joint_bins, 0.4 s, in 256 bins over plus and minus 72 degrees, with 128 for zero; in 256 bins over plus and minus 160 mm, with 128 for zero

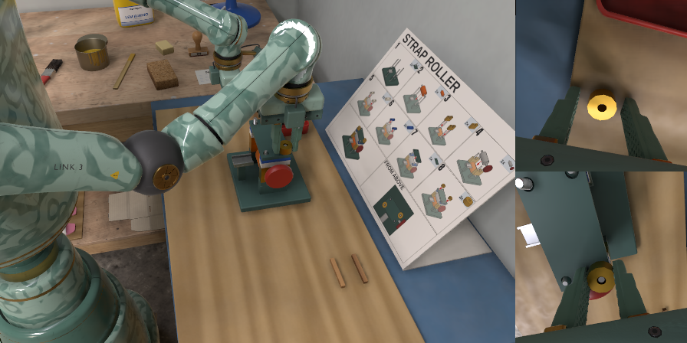R joints 57 -15 -22 60 128 150 59, 542 -19 145, 0 1 -100, 100 -3 0, 25. L joints 65 46 -81 84 98 -90 65, 490 293 23, 1 0 -100, 0 -100 0, 44. Torso joints 422. Base. Camera 330 -609 686, 19 69 -70, 97 -23 3

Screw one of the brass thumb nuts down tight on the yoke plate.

128 128 128 129 128 128 219 37 128 128 128 128 128 128 128 101 128 128 128 128
